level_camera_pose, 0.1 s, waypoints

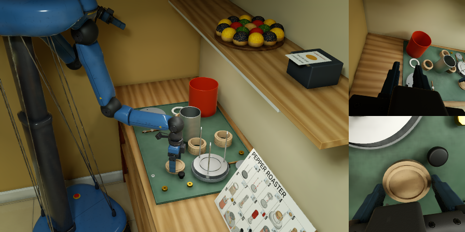R 16 1116 1289, 0 100 0, -26 0 -97, 91. L -280 662 1916, 84 55 6, 15 -13 -98, 28. Base. Camera 1156, 1 55 84, 100 -1 0
R504779572500600500474500403091 L430666729584555506515487402028 B500500500

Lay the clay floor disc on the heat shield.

R504780572500600500474500403091 L430665729583555505515487402028
